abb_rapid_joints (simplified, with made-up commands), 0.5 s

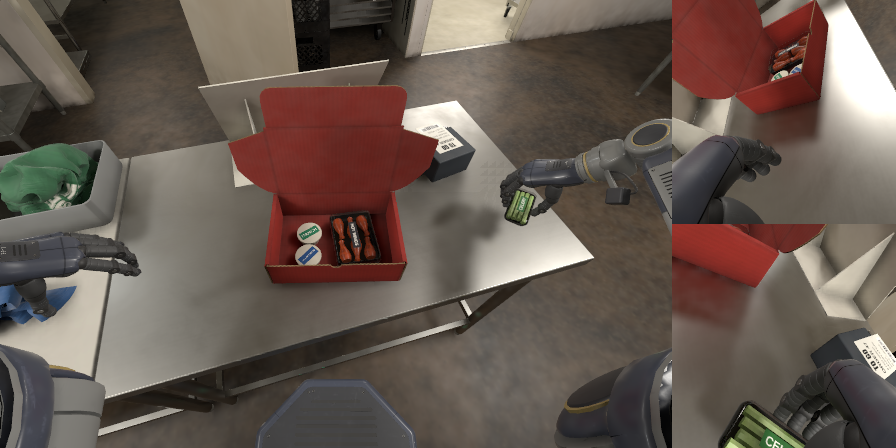R joints 64 71 -74 54 101 -80 -76, 527 -419 74, 0 0 -100, 50 87 0, 43, tips 16 13 124, 21 71 126, 4 71 125, -13 71 122, -27 67 109. L joints 103 49 -56 106 90 -111 -58, 292 395 150, 0 0 -100, -58 82 0, 96, tips 15 16 121, 21 -110 122, 4 -110 123, -13 -111 120, -28 -108 99. Torso joints 515. Base. Head 0 55. Camera 105 0 606, 57 0 -82, 0 -100 0
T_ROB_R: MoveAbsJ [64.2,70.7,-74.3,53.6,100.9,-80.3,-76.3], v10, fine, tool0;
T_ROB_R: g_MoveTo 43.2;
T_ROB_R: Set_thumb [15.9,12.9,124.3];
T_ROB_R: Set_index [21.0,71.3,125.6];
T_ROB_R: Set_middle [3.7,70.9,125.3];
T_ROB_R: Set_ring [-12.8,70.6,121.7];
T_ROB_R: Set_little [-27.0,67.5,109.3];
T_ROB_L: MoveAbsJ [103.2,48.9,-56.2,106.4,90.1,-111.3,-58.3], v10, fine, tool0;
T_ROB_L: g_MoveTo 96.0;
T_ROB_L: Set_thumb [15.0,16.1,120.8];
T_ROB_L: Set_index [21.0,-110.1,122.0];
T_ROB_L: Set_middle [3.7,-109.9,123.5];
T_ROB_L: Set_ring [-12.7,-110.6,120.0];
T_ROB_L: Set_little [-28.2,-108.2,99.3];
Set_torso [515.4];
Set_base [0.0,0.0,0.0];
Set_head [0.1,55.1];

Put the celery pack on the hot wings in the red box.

T_ROB_R: MoveAbsJ [68.7,73.9,-73.7,72.3,102.6,-83.7,-64.5], v200, fine, tool0;
T_ROB_R: g_MoveTo 28.2;
T_ROB_R: Set_thumb [15.4,29.0,122.3];
T_ROB_R: Set_index [20.9,64.6,124.3];
T_ROB_R: Set_middle [3.9,65.4,124.0];
T_ROB_R: Set_ring [-12.4,67.9,121.2];
T_ROB_R: Set_little [-27.1,68.1,109.3];
T_ROB_L: MoveAbsJ [103.1,48.9,-56.1,106.4,90.2,-111.3,-58.2], v10, fine, tool0;
T_ROB_L: Set_thumb [15.0,16.8,120.2];
T_ROB_L: Set_index [21.0,-110.0,122.0];
T_ROB_L: Set_middle [3.8,-109.4,123.7];
T_ROB_L: Set_ring [-12.7,-110.0,120.3];
T_ROB_L: Set_little [-28.3,-108.1,99.4];
Set_torso [514.5];
Set_base [0.0,-0.1,0.0];
